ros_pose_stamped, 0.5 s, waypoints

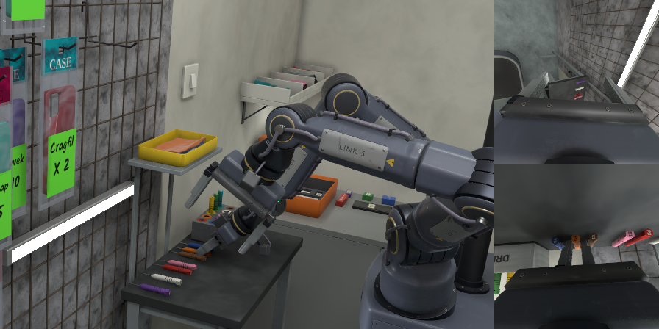R 607 -13 17, 70 6 -71, -8 100 0, 16. L 372 432 290, 50 -2 -87, 86 7 50, 110. Base. Camera -66 1416 713, 36 -89 -28, -91 -40 10
right_pose: {position: {x: 0.6069, y: -0.0133, z: 0.0170}, orientation: {x: -0.038, y: 0.923, z: 0.016, w: 0.382}}
right_gripper: {position: 0.0161}
left_pose: {position: {x: 0.3724, y: 0.4322, z: 0.2898}, orientation: {x: 0.660, y: 0.705, z: 0.171, w: 0.195}}
left_gripper: {position: 0.1100}
base: {forward: 0.0000, left: 0.0000, turn_left: 0.000}

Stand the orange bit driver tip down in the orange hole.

right_pose: {position: {x: 0.6068, y: -0.0133, z: 0.0169}, orientation: {x: -0.038, y: 0.924, z: 0.015, w: 0.381}}
right_gripper: {position: 0.0102}
left_pose: {position: {x: 0.3724, y: 0.4323, z: 0.2898}, orientation: {x: 0.660, y: 0.705, z: 0.172, w: 0.195}}
base: {forward: 0.0000, left: -0.0001, turn_left: 0.000}
